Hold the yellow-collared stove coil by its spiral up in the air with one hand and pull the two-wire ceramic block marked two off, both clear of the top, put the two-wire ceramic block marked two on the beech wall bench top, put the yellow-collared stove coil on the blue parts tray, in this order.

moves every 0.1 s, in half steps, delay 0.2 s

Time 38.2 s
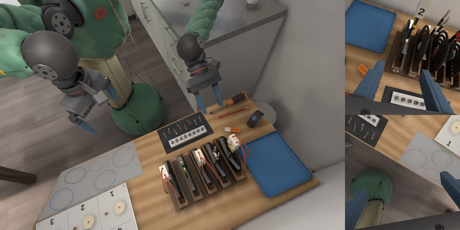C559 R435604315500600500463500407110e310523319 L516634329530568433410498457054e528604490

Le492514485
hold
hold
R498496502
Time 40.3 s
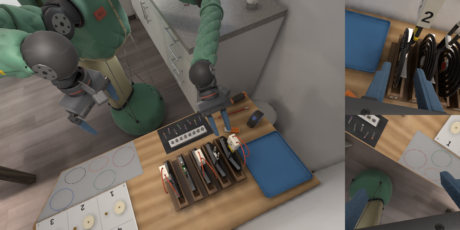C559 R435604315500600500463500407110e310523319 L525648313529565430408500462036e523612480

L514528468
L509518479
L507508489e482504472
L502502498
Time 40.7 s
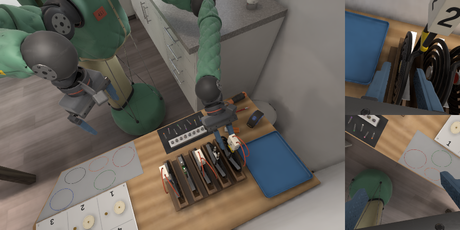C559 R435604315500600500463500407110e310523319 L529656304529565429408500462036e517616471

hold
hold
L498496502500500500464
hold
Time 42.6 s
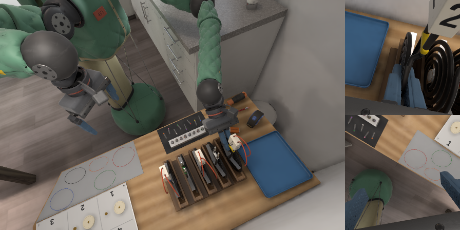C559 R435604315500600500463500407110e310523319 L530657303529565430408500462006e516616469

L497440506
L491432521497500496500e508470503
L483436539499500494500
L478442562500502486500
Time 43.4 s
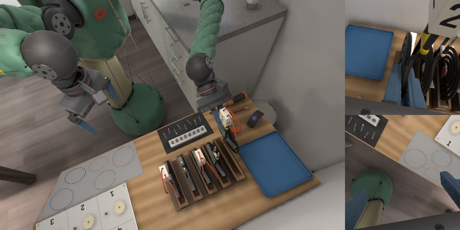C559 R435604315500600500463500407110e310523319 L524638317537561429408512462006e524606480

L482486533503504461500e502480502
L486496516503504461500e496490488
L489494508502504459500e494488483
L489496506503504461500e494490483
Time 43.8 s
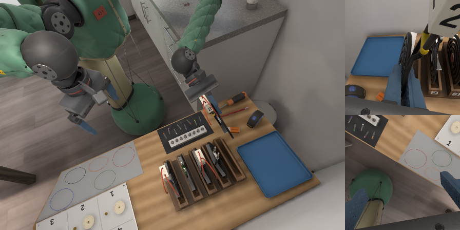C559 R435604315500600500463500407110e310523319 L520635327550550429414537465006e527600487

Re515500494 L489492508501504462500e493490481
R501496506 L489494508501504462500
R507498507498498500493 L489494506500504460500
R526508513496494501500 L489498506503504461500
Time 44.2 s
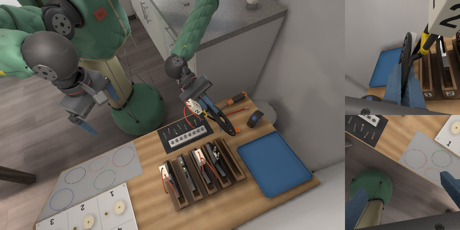C559 R435604315500600500463500407110e310523320 L518634327560535428427561469006e527597486

R545512516492490501480 L489494506503504461500
R564520521490486503500 L489494506501504464500e489488475
R572522526490484503488 L489494506502504467500
R583524531488484504500 L489494506502502467500
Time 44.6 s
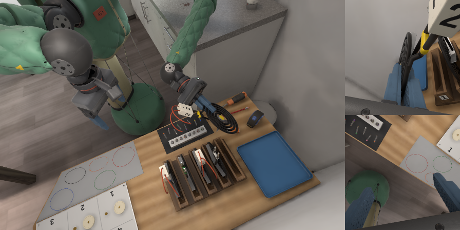C559 R442606317499600496468496405090e317520318 L516634328565518427446580472006e526595483

R587526532486482504500 L487494506501502465500
R595528533486480504487e647462512 L484492504501504462500e488490473
R598528535486478502500e650468520 L484492504501504462500e486486474
R596528535486480502495e641490509 L484494504501504464500e487490476
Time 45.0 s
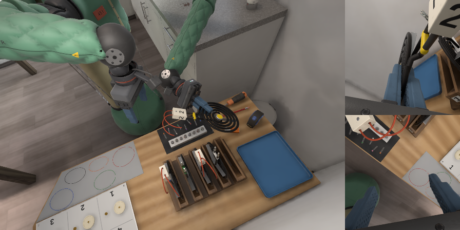C559 R460612322496599487480487403068e341512318 L514634328566503425467591474006e525592480

R583524529488482502500e613528484 L489494506502502467500e489494479
R562520522492486501500e585546472 L488494504500502474500
R538510513496492501500e555540476 L490496501500502484500
R517502510498496500500e537526487
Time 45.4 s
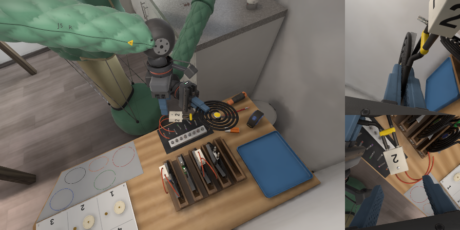C559 R479619329495597478494477403060e367509320 L511634329563487424491597476006e523587477

R505496507e523516493 L497494505499500496500
hold
hold
hold
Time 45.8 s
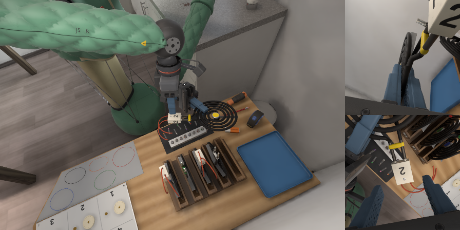C559 R483620330495597476497476403060e373513317 L510634329562484423496597477006e522586476

R500498502 L500496502
hold
R499494504
R497492505
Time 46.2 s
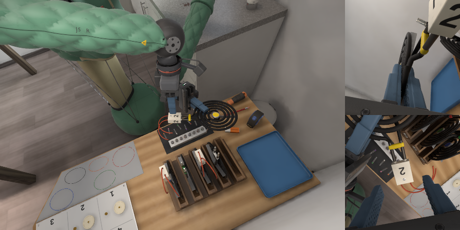C559 R483620330496597476497476403060e373513317 L511634329562484423496597477006e522586476

hold
hold
hold
R498506500
R498516498
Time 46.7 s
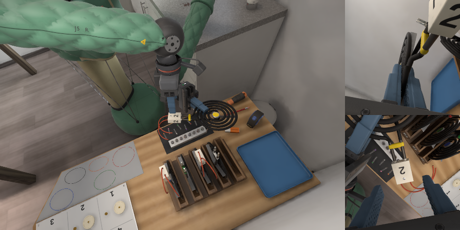C559 R483620330496597476497476403060e372513317 L511634329562484423496597477006e522586476

R495532495
R495546491
R494552487
R494550489
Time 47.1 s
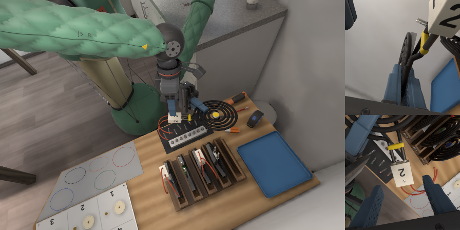C559 R483624329496597476497476403060e373515316 L511634329562484423496597477006e522586476

R495538493
R497524496500500498460
R498510500500500498460
R498504502498500500460
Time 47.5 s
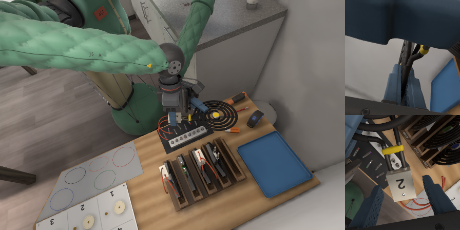C559 R482635326495597476497476403060e376519314 L511634329562484423496597477006e522586476

R498498502498500500460
R498496502500500500490
R498496502500500500490
R498496502500500500490
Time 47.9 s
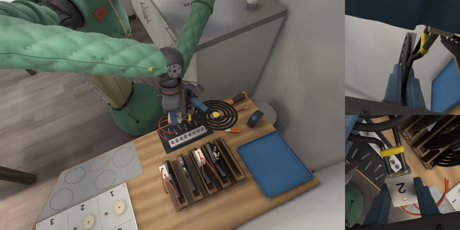C559 R482637326496597476497476403035e377519314 L511634329562484423496597476006e522586476

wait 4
R499496504
hold
hold
R495496505
R490496503
R484496504
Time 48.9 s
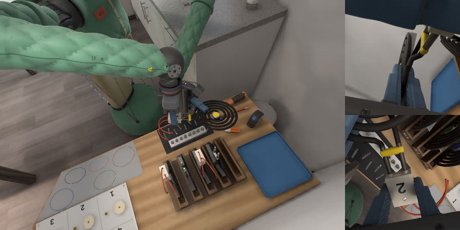C559 R482637326496597476497476403035e377519313 L511634329562484423496597476006e522586476

R478496503
R470494504
R462494503
R456496504
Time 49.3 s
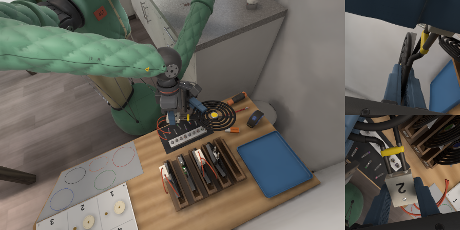C559 R480636326497597476497476403035e374520313 L509634329561484422495597476006e522586476

R452496505
R464494503
R474496504
R486496502 L498496502
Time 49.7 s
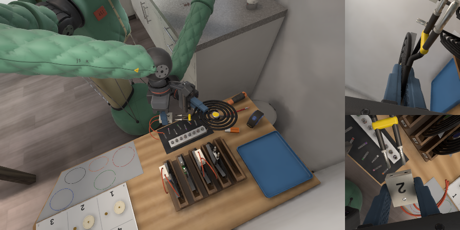C559 R473636326496597476497476403035e368520312 L511634329562484423496597477006e522586476

R492496503
hold
hold
hold
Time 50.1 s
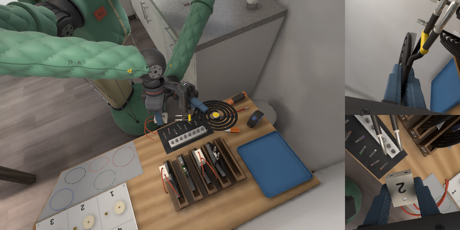C559 R469636326496597476497476403035e364521311 L511634329562484423496597477006e522587476

R492506499
R485518494502500500500 L500496502
R476538485508500499500 L508498497502502500500
R465558479510500497500 L521502489506504501500
R454576472512500496500 L541510478514510500500e500488502
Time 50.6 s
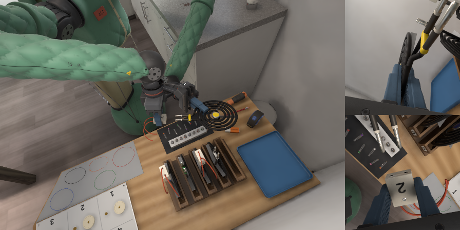C559 R468638326496597477497477403035e363522310 L511634329562484423496597476006e522587476

R449586469514500496500 L560518469520514501500e500484502
R447588467516500498500 L579524461527518502500e498480498
R449590469514500498500 L591528455529520504500e492478489
R456588474514500496500 L593528455531520504500
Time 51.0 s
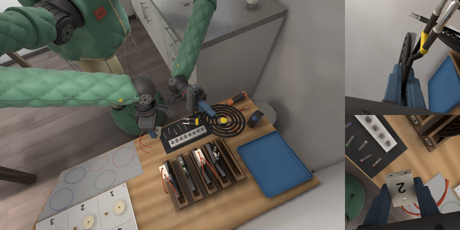C559 R460654320498599486497486401035e354535303 L519637324557492418494599486006e523583477

R462586477512500496500 L595526455531520504500
R470578484510500499500 L593530457533520504500e478496461
R479564491506500499500 L595530457533520504500e470502444
R488546498504500499500 L595528455531520502500e460512431
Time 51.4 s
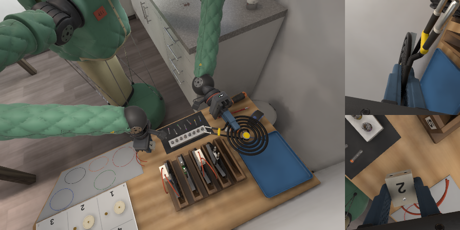C559 R451673313500600496497496400035e344552297 L538644314544513411490599510006e521578476

R494528501 L591528457531520504500
R498514502 L587524460529518502500
R498506502500500498521 L580520465527516502500
L563516473520514501500
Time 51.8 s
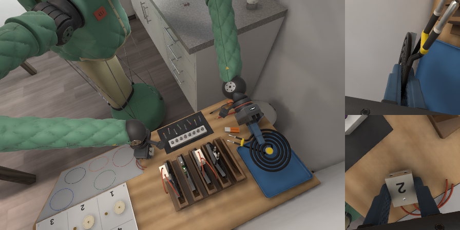C559 R448685312500600500496500400035e344557295 L558652303530535411491594534006e515578465

L544506482514510500500
L525504494510506501500
L508498501
L501494504e476548475
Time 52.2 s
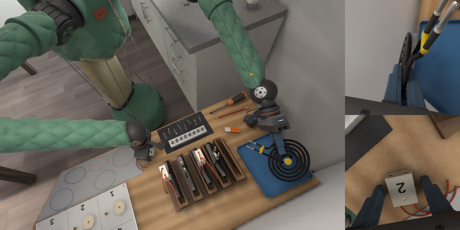C559 R448686312501600500497500400056e344558295 L572657296520550415494587549006e506588451

Le481550476
R498498502
hold
hold
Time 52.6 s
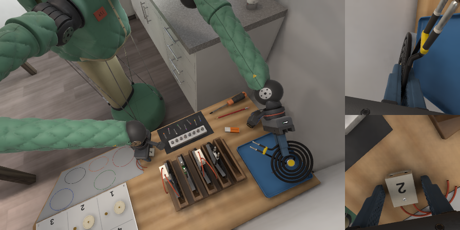C559 R448686312501600500497500400056e344558295 L574657296519552416494586551006e504591450

hold
hold
hold
R498488502 L497502506
R498476502 L497512506
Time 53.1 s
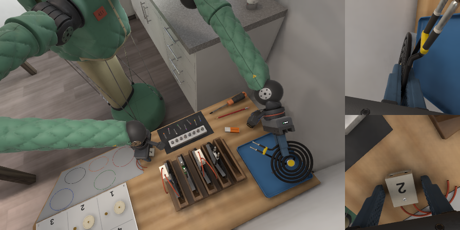C559 R448686312501600500497500400056e344558295 L574658296519552416494586551006e504591450

R498452502 L495528505e477576477
R498428502 L495538505e472588474
R498406502 L495546509e470592472
R498396502 L495538507e464584471
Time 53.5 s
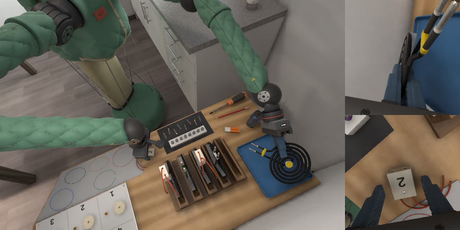C559 R448680312501600500497500400056e342557296 L573663295518552416494585552006e504594450

R496400503 L495528507
R496416503 L495516505
R498442502 L497502506
R498466502 L495498507
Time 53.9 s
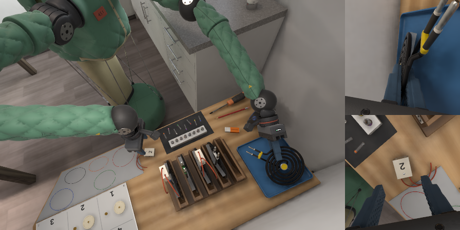C559 R448660312501600500497500400056e332554298 L574671296518552416494586551006e503604449

R498482502
hold
hold
R496496503 L493494505
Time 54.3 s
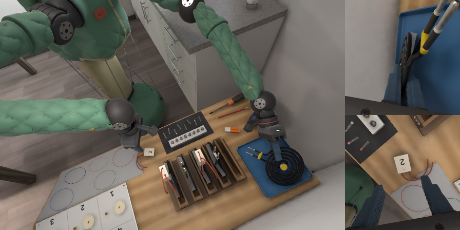C559 R448654312501600500496500400056e330551299 L574672296519551416494586551006e503606449

L493494505500500500540
L495494507500500500540
L495494507500500500540
L495494507502500500540
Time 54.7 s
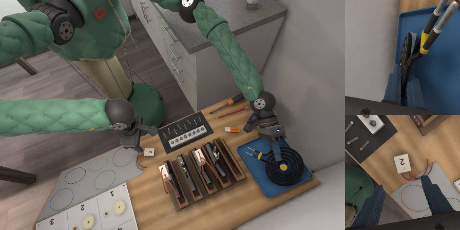C559 R448654312501600500496500400056e330551299 L574672296519551416494586551006e503606449

L495492507502500500540
L495492507500500500526
hold
hold
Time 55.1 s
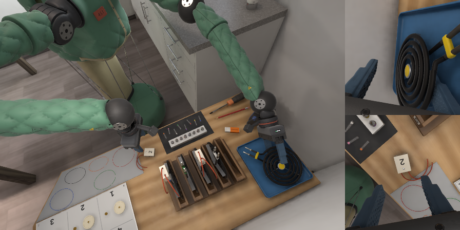C559 R448654312501600500497500400056e330551299 L574672296519552416494586551079e502606448

hold
L493494511504500499500
L492498515508500501500
L491500523516500502500
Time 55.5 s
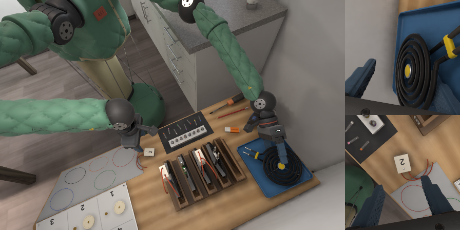C559 R448654312501600500497500400056e330551299 L574673296519552416493586551079e502606448

L488504532521500505500e481506478
L489492538523500505500e490496489
R498496502 L490484544521500503500e503488504
L489454540512500502500e512468514
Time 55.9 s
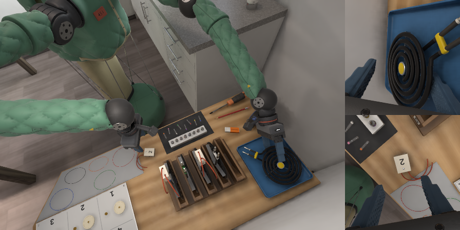C559 R448654312501600500496500400056e330551299 L573674300517562423491579561079e503600449

L491432538e520462528
L491406536502500500500e522450531
L491394534
L488392532
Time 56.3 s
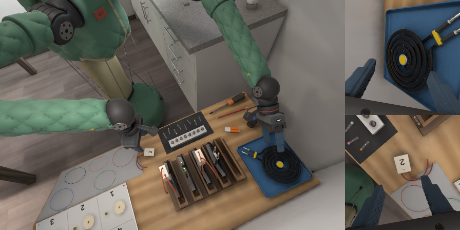C559 R448654312501600500497500400056e330552299 L571665308517567428490574567079e509587456

L488400530
L491422525
L494444517
L497466510
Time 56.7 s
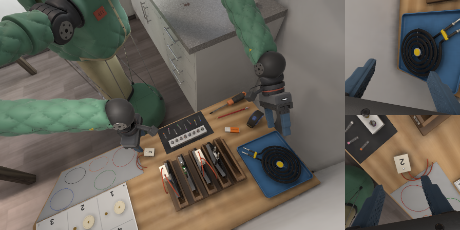C559 R448654312501600500497500400056e330552299 L570644314517568428490573567079e513567465

L497484506
hold
hold
hold
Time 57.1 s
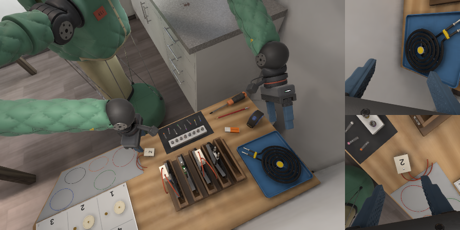C559 R448654312501600500497500400056e330551299 L570639316517568429490573567079e514561468

hold
hold
L496494503
hold
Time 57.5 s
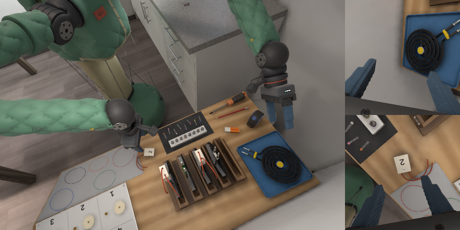C559 R448654312501600500497500400056e330551299 L569638316516568428490573567079e514561468

hold
hold
hold
